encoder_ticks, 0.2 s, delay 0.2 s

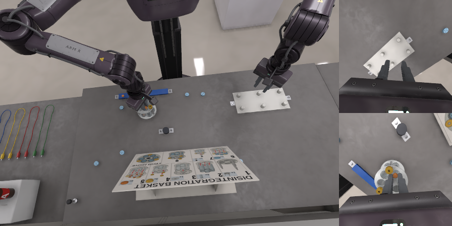R joints 89 44 -112 114 -69 -10 -72, 392 -166 103, 0 0 -100, 77 -63 0, 12. L joints 112 67 -128 111 -71 1 -99, 421 337 156, 0 0 -100, -77 -64 0, 30. Torso joints 818. Base. Camera 746 -42 790, -40 -2 -92, 14 99 -9
3065,2548,774,3349,1260,1938,1230,12,3318,2811,596,3308,1245,2064,917,30,818,0,0,2048

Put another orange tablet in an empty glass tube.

3055,2545,770,3342,1268,1931,1225,27,3318,2811,596,3308,1245,2064,917,30,818,0,0,2048
